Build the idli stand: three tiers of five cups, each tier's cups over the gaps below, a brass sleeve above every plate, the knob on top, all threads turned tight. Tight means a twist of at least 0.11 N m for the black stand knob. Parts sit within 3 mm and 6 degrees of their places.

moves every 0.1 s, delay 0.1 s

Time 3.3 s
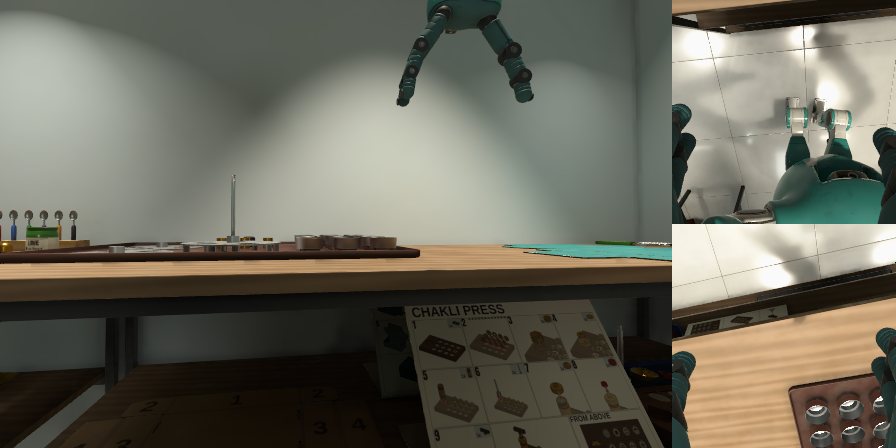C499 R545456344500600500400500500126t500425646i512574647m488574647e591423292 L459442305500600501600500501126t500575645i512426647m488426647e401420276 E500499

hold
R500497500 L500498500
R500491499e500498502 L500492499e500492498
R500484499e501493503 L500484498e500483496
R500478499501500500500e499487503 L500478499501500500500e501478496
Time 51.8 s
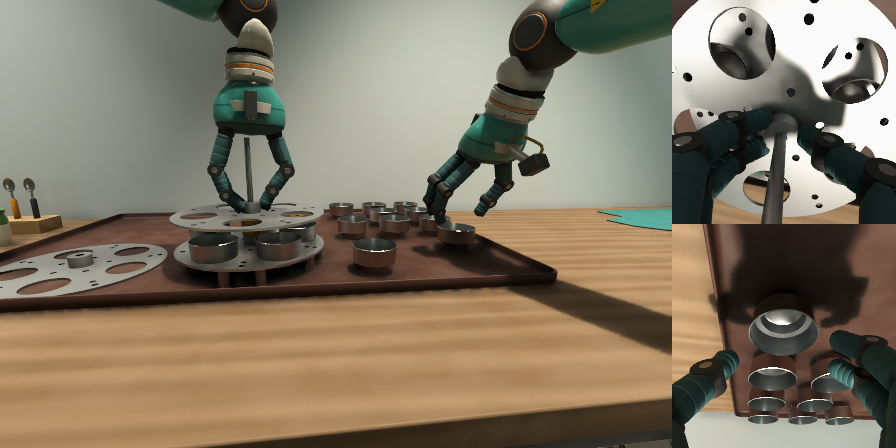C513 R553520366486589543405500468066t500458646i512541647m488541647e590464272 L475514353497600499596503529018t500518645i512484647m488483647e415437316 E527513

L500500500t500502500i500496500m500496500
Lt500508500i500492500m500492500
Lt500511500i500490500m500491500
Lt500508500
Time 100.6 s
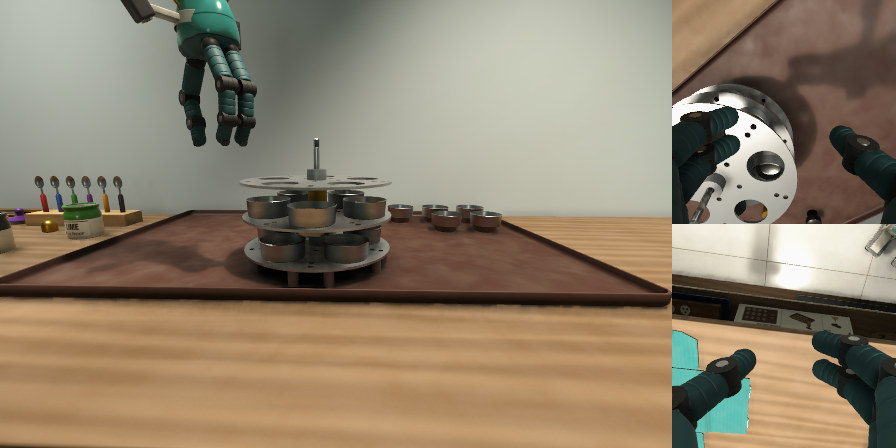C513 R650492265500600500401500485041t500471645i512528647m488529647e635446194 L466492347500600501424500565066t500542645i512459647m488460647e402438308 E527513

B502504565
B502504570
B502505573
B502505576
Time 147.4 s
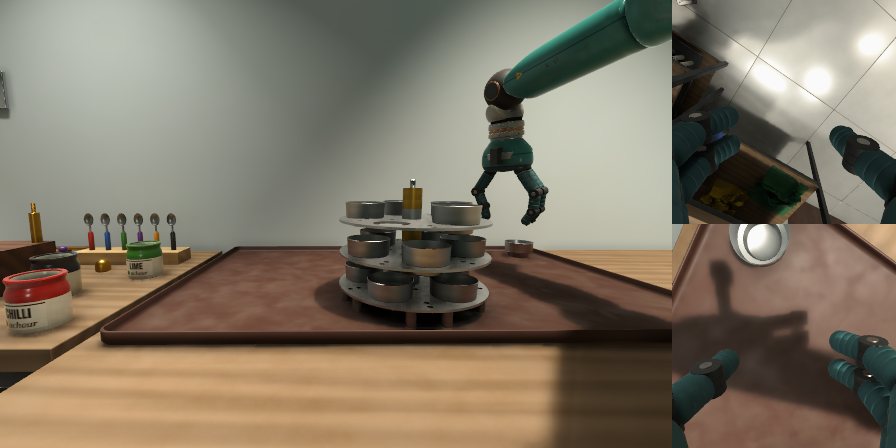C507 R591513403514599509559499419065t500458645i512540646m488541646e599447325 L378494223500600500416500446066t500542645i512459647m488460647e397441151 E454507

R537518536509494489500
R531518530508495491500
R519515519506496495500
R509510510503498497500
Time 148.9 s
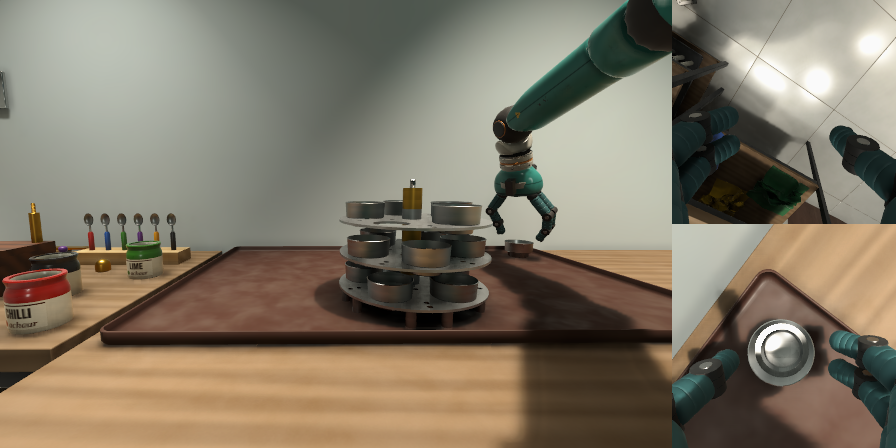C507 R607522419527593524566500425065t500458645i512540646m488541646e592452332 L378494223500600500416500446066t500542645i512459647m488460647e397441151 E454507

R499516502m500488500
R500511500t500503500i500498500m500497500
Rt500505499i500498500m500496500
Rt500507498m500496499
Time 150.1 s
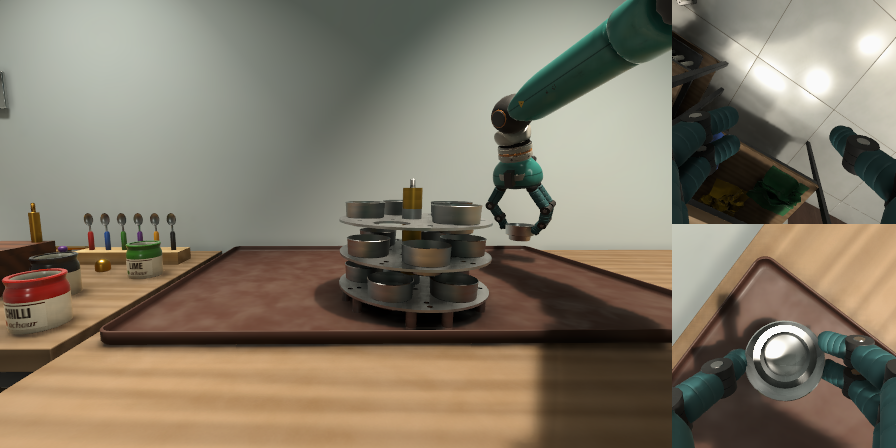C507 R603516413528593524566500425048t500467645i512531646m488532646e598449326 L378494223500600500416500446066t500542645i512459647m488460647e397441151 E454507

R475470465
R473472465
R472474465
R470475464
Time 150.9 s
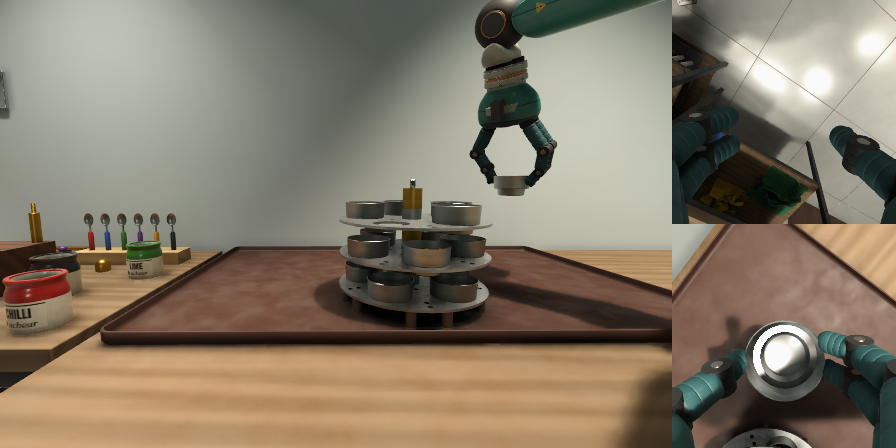C507 R579492382527593525566501425048t500467645i512531646m488532646e610442310 L378495223500600500416500446066t500542645i512459647m488460647e397441151 E454507

R462481467498500500500e495500508
R461483468
R460485469e489495513
R459487469e484490514
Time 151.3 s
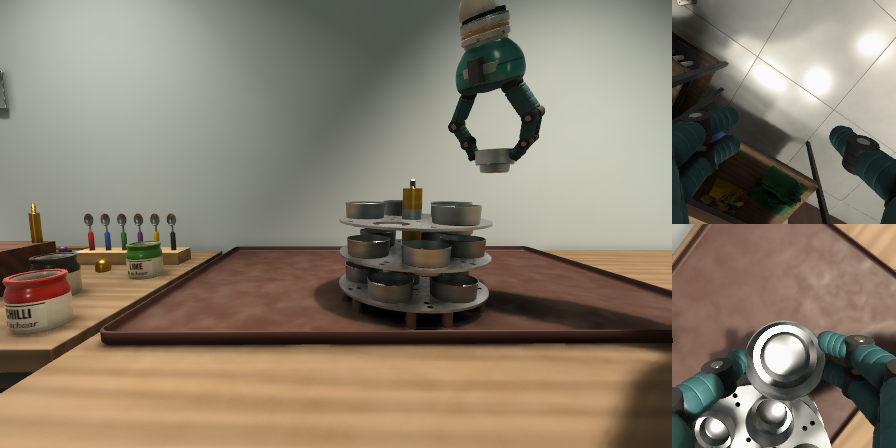C507 R563484367528593525566500425048t500467645i512531646m488532646e608442312 L378494223500600500416500446066t500542645i512459647m488460647e397441151 E454507

R458490469e480491518
R459493472e478497523
R471498481e483501519
R484501490e490502511
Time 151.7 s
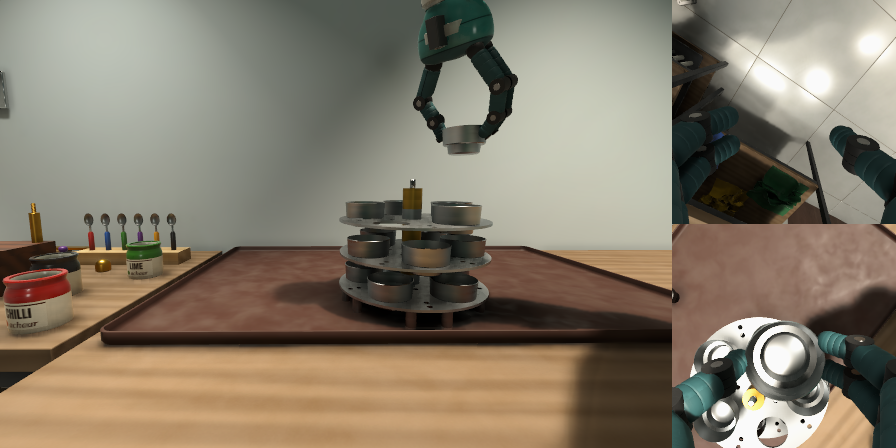C507 R546478354528593525566500425048t500467645i512531646m488532646e599439320 L378494223500600500416500446066t500542645i512459647m488460647e397441151 E454507

R490501494499500501500
R491501494
R491501494
R490501495e492504509
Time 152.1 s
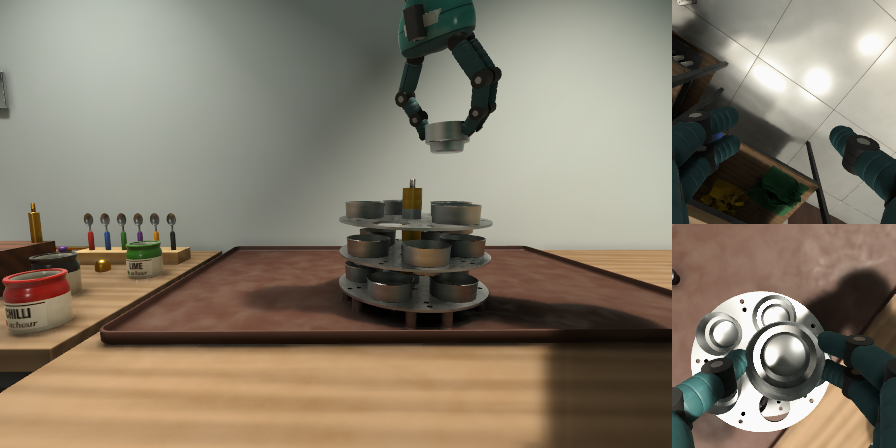C507 R540479350527593524566500425048t500467645i512531646m488532646e596440324 L378494223500600500416500446066t500542645i512459647m488460647e397441151 E454507

R490501495e492503508
R491501495e492502507
R492501495e493500505
R492502495499500500500e494497502
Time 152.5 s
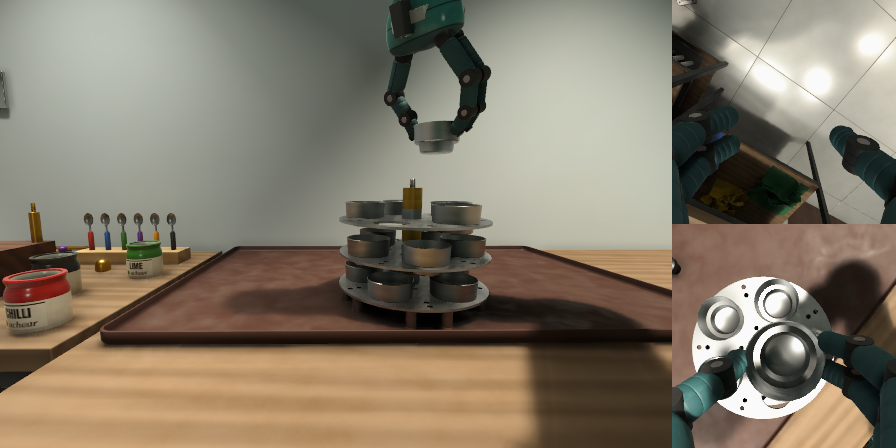C507 R535479347527593524566500425048t500467645i512531646m488532646e591442328 L378494223500600500416500446066t500542645i512459647m488460647e397441151 E454507

R491505494e494492499
R489506494e494485495
R489507494500501501500e493479491
R489507494
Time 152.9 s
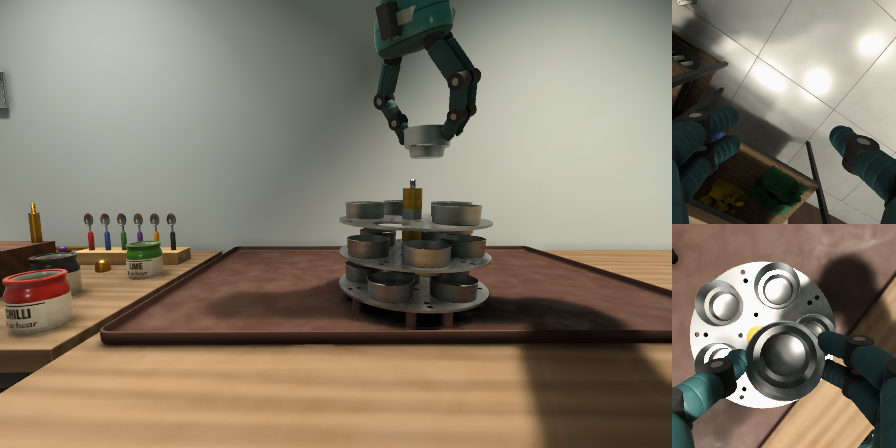C507 R531481345527593524566500425048t500467645i512531646m488532646e589438327 L378494223500600500416500446066t500542645i512459647m488460647e397441151 E454507

R489507494
R489507494
R488512494
R486529493
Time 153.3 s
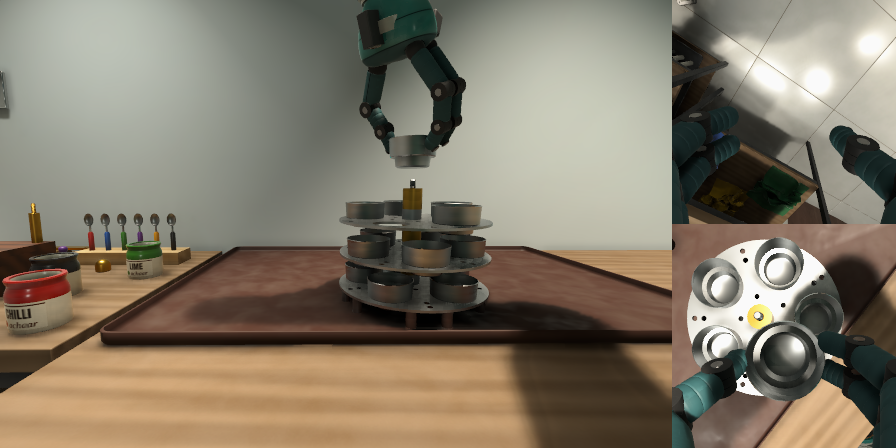C507 R526485342527593524566500425048t500467645i512531646m488532646e584427322 L378495223500600500416500446066t500542645i512459647m488460647e397441151 E454507

R487539494e481493503
R493531496e487499505
R498518499e495502504
R500507500e499502502
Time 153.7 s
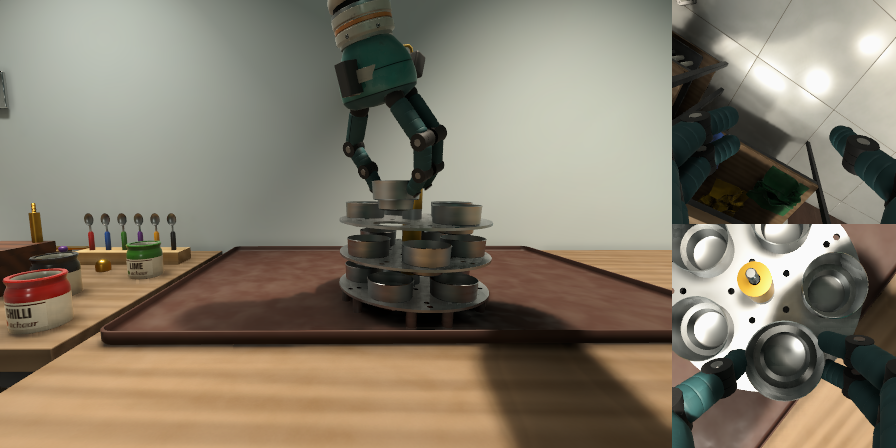C507 R521498340527593524566499425048t500467645i512531646m488532646e578425323 L378495223500600500416500446066t500542645i512459647m488460647e397441151 E454507

Re500501500
hold
hold
R500500500
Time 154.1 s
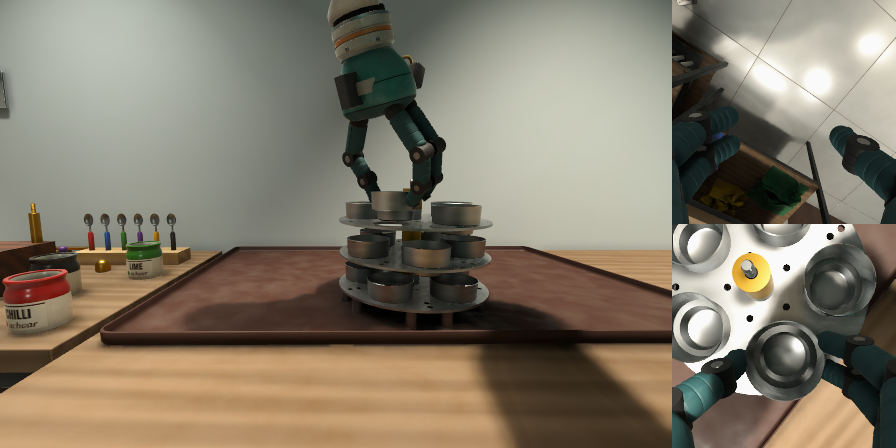C507 R521500340527593524566500425048t500467645i512531646m488532646e578425324 L378495223500600500416500446066t500542645i512459647m488460647e397441151 E454507

hold
R499501500
R498501501500500501500
R498502502
R499505501
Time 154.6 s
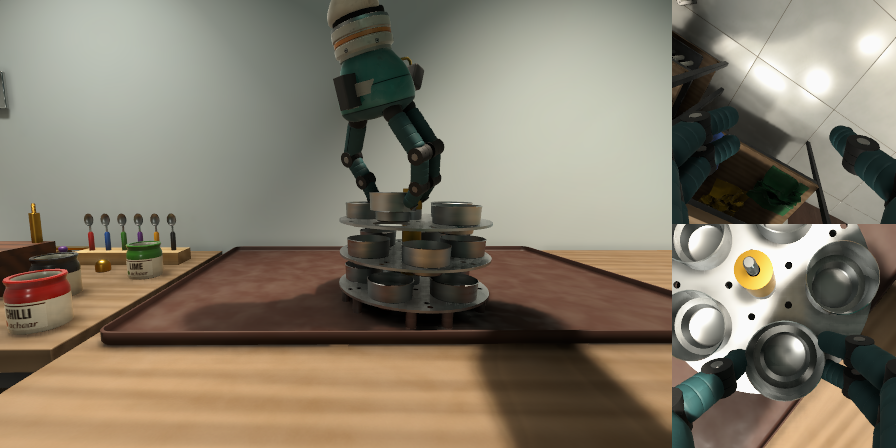C507 R521500340526594524566501425048t500467645i512531646m488532646e578425324 L378495223500600500416500446066t500542645i512459647m488460647e397441151 E454507

R500506500
R500505500
R500505500
R500506500
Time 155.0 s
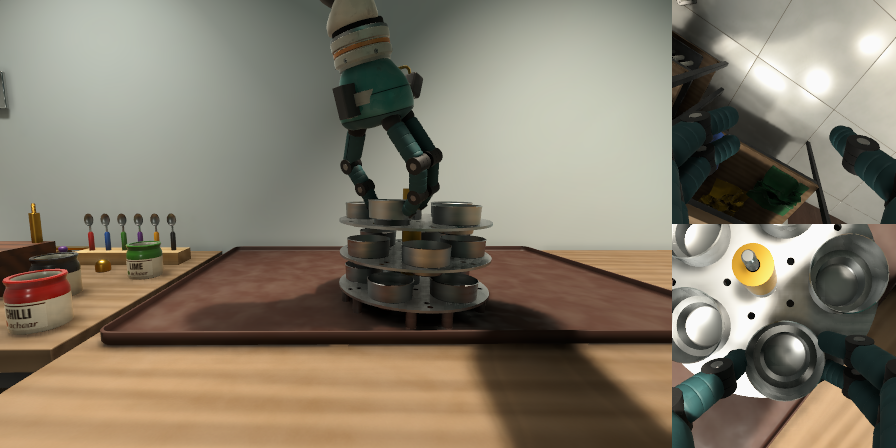C507 R521503340526594524566501425048t500467645i512531646m488532646e577425324 L378495223500600500416500446066t500542645i512459647m488460647e397441151 E454507

hold
hold
R500500500
hold
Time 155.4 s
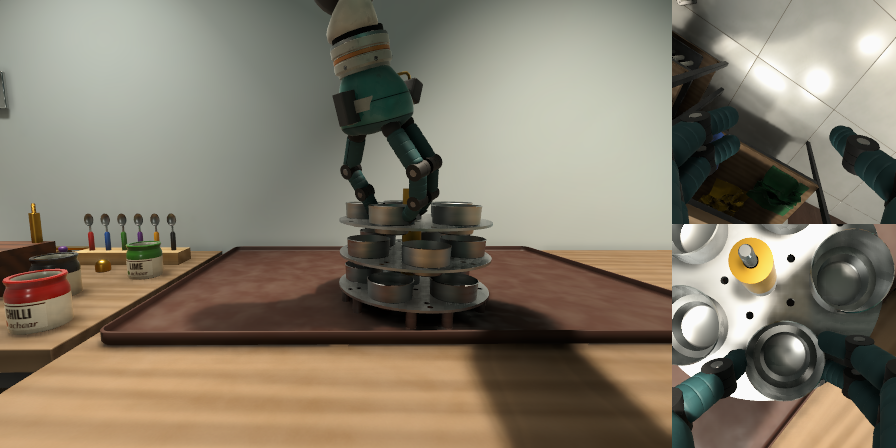C507 R521504340526594524566501425048t500467645i512531646m488532646e577425324 L378495223500600500416500446066t500542645i512459647m488460647e397441151 E454507

Rm500493499
Rt500505499i500496499m500497499
Rt500499500i500501500m500501500
Rt500498500i500502500m500502500
Rt500497500i500503500m500503500
Rt500496500i500504500m500504500
Rt500493500i500507500m500506500
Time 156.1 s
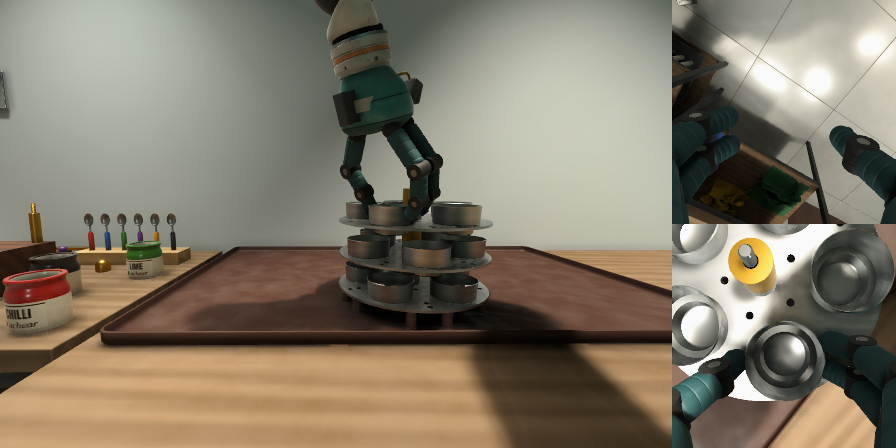C507 R521504340526594524566501425052t500465645i512534646m488534646e577425324 L378495223500600500416500446066t500542645i512459647m488460647e397441151 E454507

hold
Rm500504500
Rt500499500
R500499500
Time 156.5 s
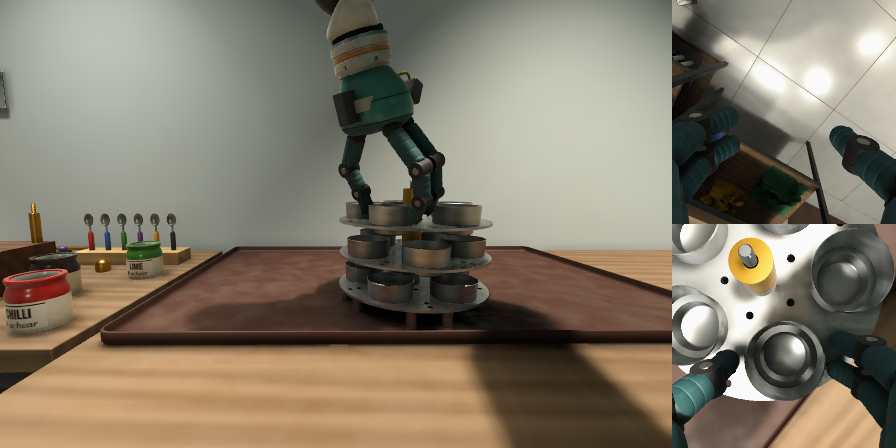C507 R521504340526594524566501425065t500458645i512540646m488540646e577425324 L378495223500600500416500446066t500542645i512459647m488460647e397441151 E454507

R500491500
R500480500
R504472506500496501500
R509468515499490501500
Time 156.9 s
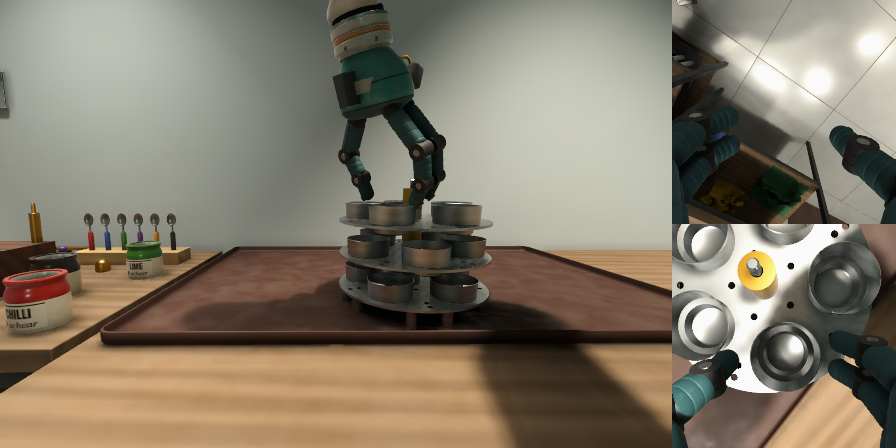C507 R521498341525594524567501426065t500458645i512540646m488540646e578425324 L378495223500600500416500446066t500542645i512459647m488460647e397441151 E454507

R513477521498487502500
R514490524497485502500
R512499525497484501500e511576530
R512505527498483501500e507565519
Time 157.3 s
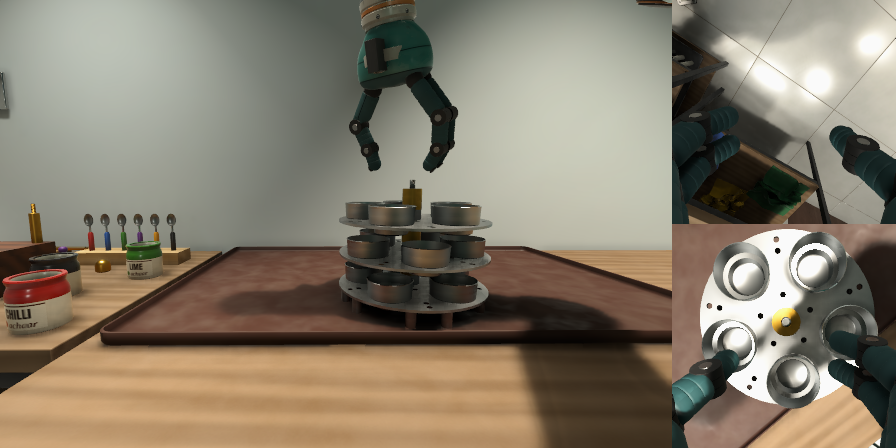C507 R526489350517596524581501441065t500458645i512540646m488540646e589443330 L378495223500600501416500446066t500542645i512459647m488460647e397441151 E454507

R514508530497482502500e510545505
R515508531497482501500e513525497
R513509531497482501500e511513495
R510511531497481501500e508510496
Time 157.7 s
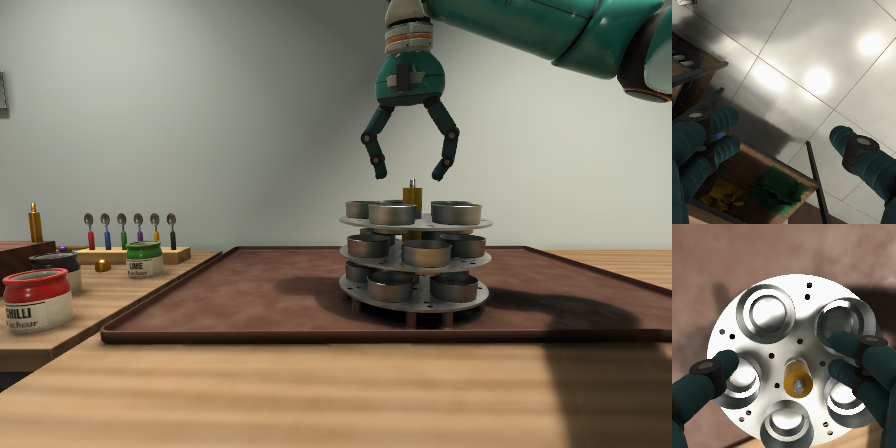C507 R531492363508597522594500465065t500458645i512540646m488540646e593465334 L378494223500600501416500446066t500542645i512459647m488460647e397441151 E454507

R508512531497481501500e504507498
R506513531497481501500
R505514532497481501500
R503514532497481500500
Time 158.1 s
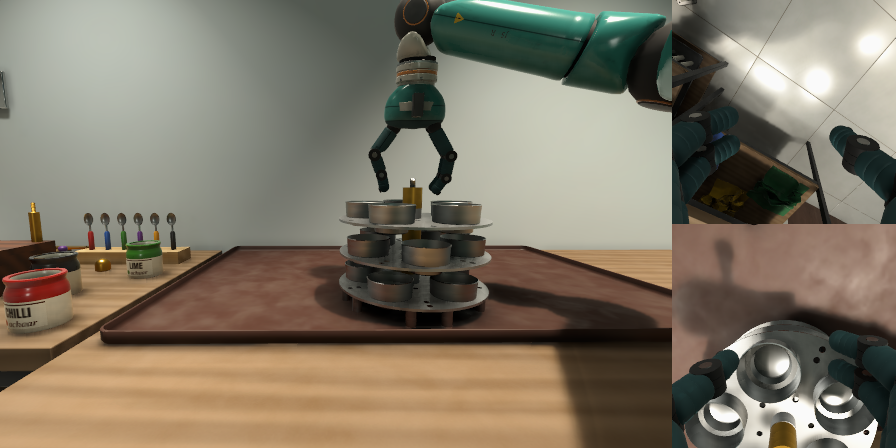C507 R534498377501599517600500493065t500458645i512540646m488540646e595467333 L378494223500600500416500446066t500542645i512459647m488460647e397441151 E454507

R501514530497481500500
R500514527497483500500
R500513525498485499500e487491507
R499512526498485499500e483510512
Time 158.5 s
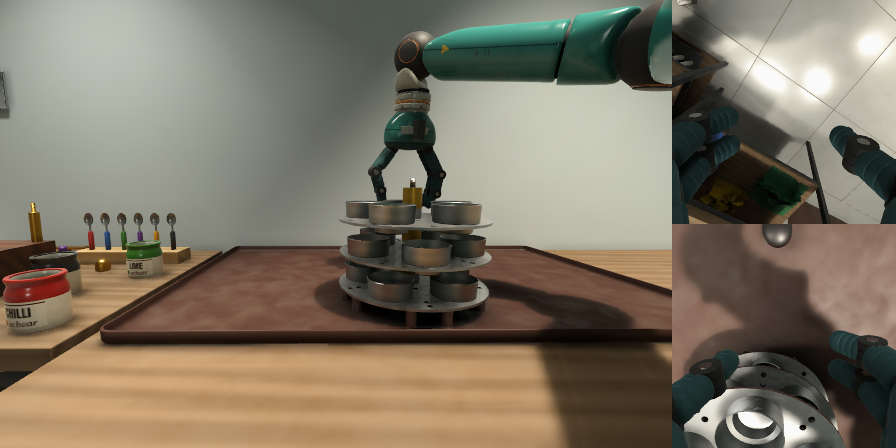C507 R535505391498599511598500522065t500458645i512540646m488540646e590462335 L378494223500600501416500446066t500542645i512459647m488460647e397441151 E454507

R497515528497484499500e477527517
R495518529497483499500
R493519531498482498500
R493521532498482498500
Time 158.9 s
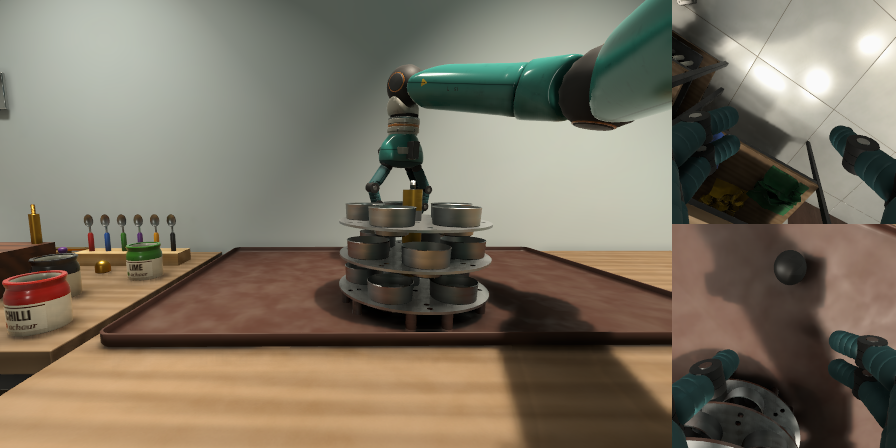C507 R534512402497600505591500542065t500458645i512540646m488541646e582471341 L378495223500600500416500446066t500542645i512459647m488460647e397441151 E454507

R491524533498481498500
R492525530498483497500
R494521519499489498500
R497514509500495499500
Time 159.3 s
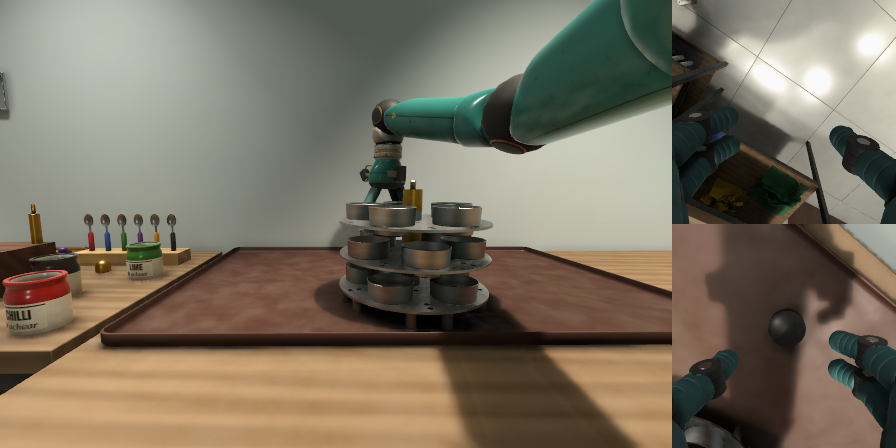C507 R531522415499600500577501564065t500458645i512540646m488541646e562477347 L378495223500600500416500446066t500542645i512459647m488460647e397441151 E454507

R500507503
hold
hold
hold
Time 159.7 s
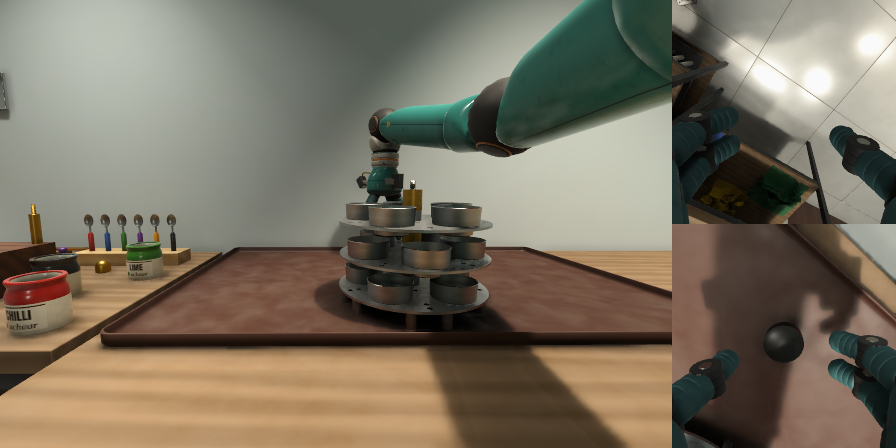C507 R530525416500600500575500566065t500458645i512540646m488541646e557478348 L378495223500600500416500446066t500542645i512459647m488460647e397441151 E454507

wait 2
R500499501
hold
R500500500
hold
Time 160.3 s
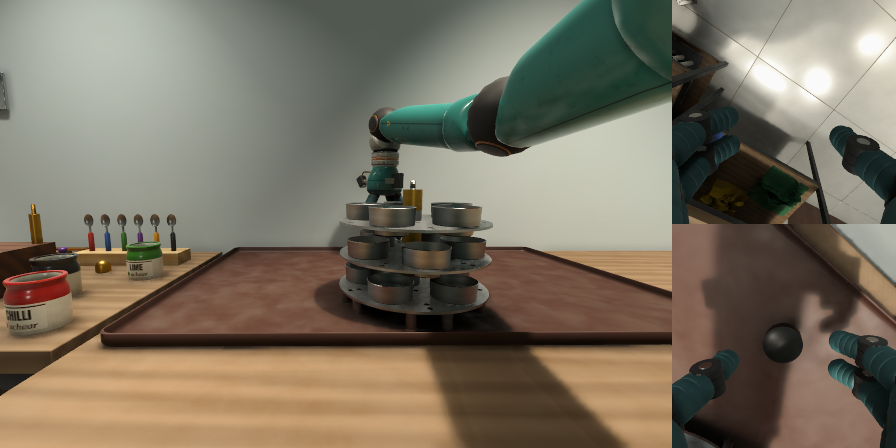C507 R530524416500600500575500566065t500458645i512540646m488541646e557478348 L378495223500600500416500446066t500542645i512459647m488460647e397441151 E454507

hold
R499506500t500506500i500495500m500495500
R499513500t500510500
R499514500t500505500m500495500
R499511500t500505500i500495500m500495500
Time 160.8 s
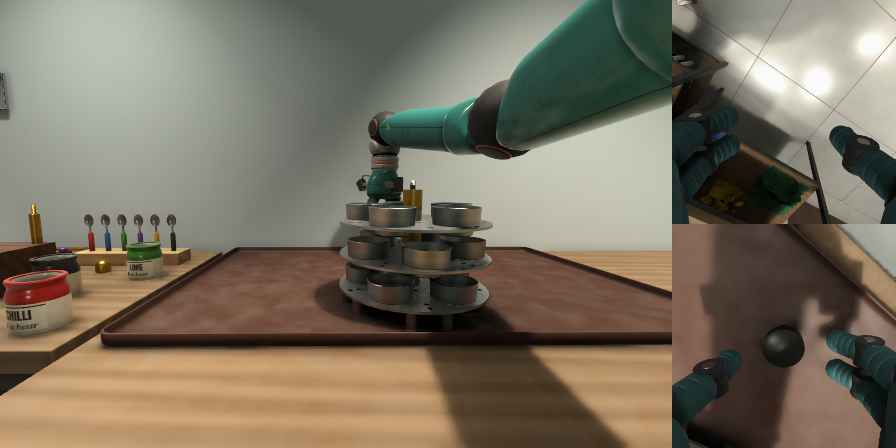C507 R530527416500600500575500566058t500463645i512537646m488538646e557479348 L378495223500600500416500446066t500542645i512459647m488460647e397441151 E454507

R500506500t500503500i500495500m500495500
Rm500495500
Rt500503500i500498500m500498500
Rt500507499i500496500m500496500
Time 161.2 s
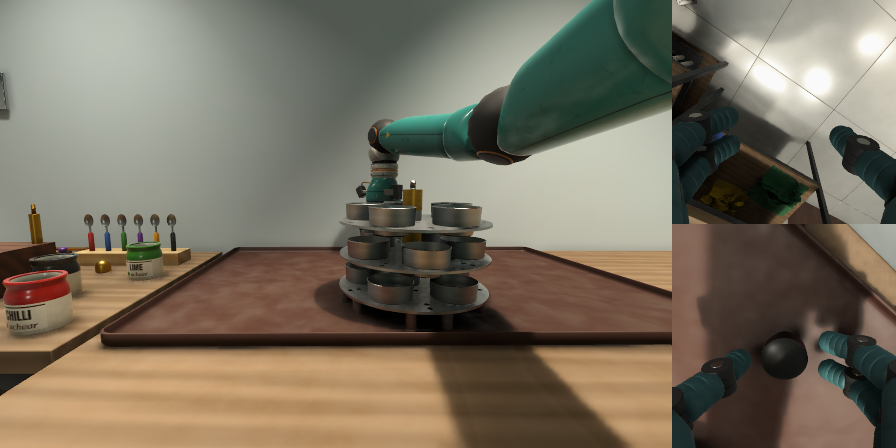C507 R530530416500600500575500566047t500468645i512532646m488532646e557480348 L378495223500600500416500446066t500542645i512459647m488460647e397441151 E454507

R500500500t500502500i500499500m500499500
Rt500502500i500497500m500497500
R499501500t500509500i500490500m500490500
Rt500510500i500488500m500488500
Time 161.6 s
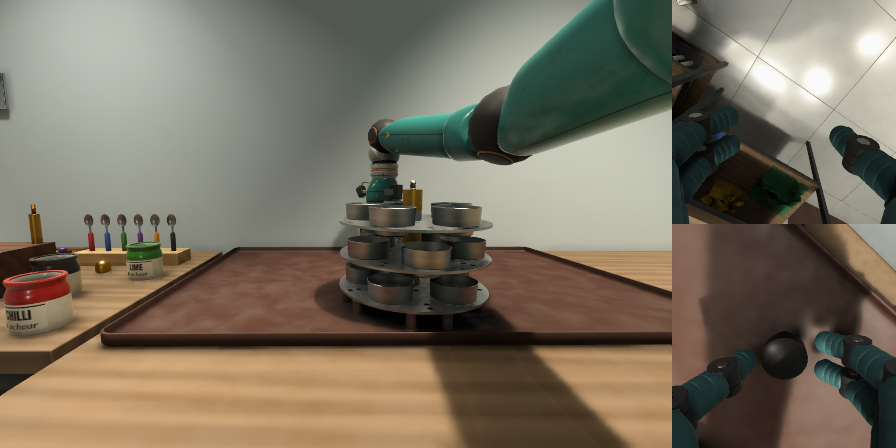C507 R530530416500600500575500566041t500472645i512530646m488529646e557480348 L378495223500600500416500446066t500542645i512459647m488460647e397441151 E454507

Rt500504500
Ri500499500m500501500
Rt500506498i500498499m500497499
Rt500514496i500494498m500494498
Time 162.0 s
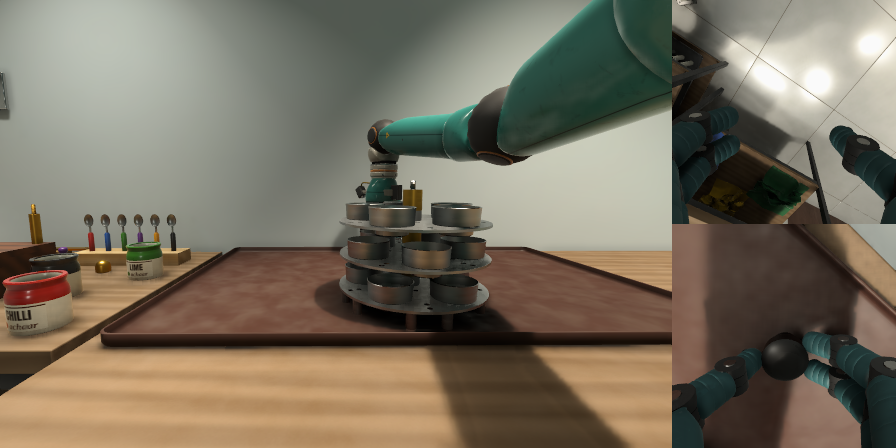C507 R530530416500600500575500566029t500476646i512522647m488522647e557480348 L378495223500600500416500446066t500542645i512459647m488460647e397441151 E454507

Rt500515495i500492497m500491497
Rt500510497i500493498m500492498
Ri500491498m500491498
hold
R500498500t500510497
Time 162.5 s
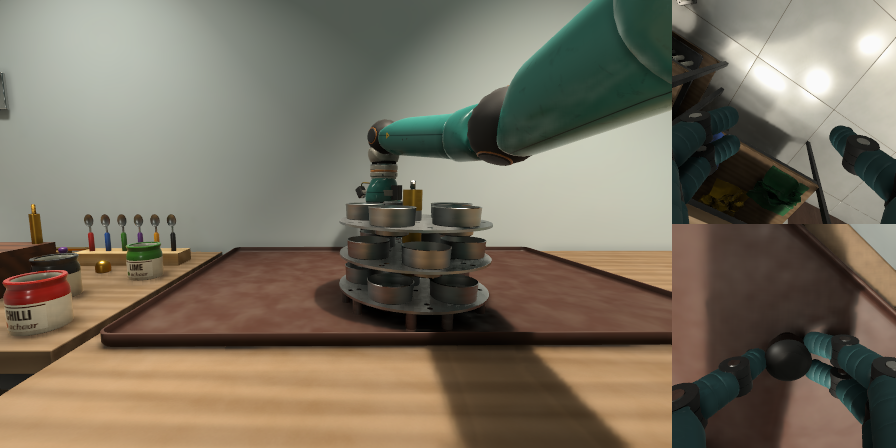C507 R530530416500600500575500566026t500480645i512522647m488523647e557480348 L378495223500600500416500446066t500542645i512459647m488460647e397441151 E454507

R500486499500499500500
R500473496500498500500
R501462486500493500500
R501457475500488500500
